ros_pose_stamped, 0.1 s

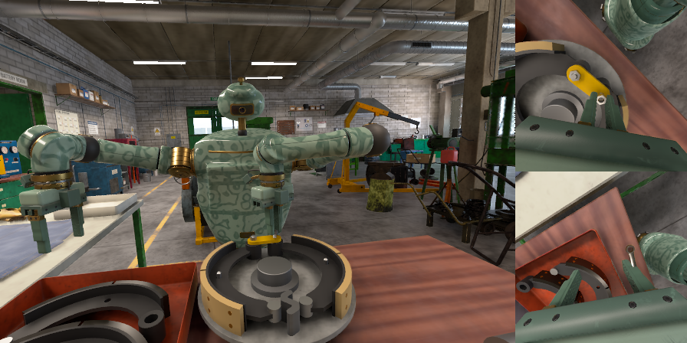R 510 -413 153, -1 -1 -100, -99 14 1, 74. L 431 78 116, 0 1 -100, -57 82 0, 16. Base. Camera 1040 13 358, -99 4 -14, 5 100 -4
right_pose: {position: {x: 0.5100, y: -0.4132, z: 0.1531}, orientation: {x: 0.655, y: -0.756, z: 0.001, w: 0.005}}
right_gripper: {position: 0.0744}
left_pose: {position: {x: 0.4312, y: 0.0775, z: 0.1159}, orientation: {x: -0.300, y: 0.954, z: 0.003, w: 0.003}}
left_gripper: {position: 0.0157}
base: {forward: 0.0000, left: 0.0000, turn_left: 0.000}

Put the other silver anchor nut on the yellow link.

right_pose: {position: {x: 0.5099, y: -0.4132, z: 0.1531}, orientation: {x: 0.655, y: -0.756, z: 0.001, w: 0.005}}
left_pose: {position: {x: 0.4308, y: 0.0777, z: 0.1124}, orientation: {x: -0.300, y: 0.954, z: 0.003, w: 0.003}}
left_gripper: {position: 0.0000}
base: {forward: 0.0000, left: 0.0001, turn_left: 0.000}
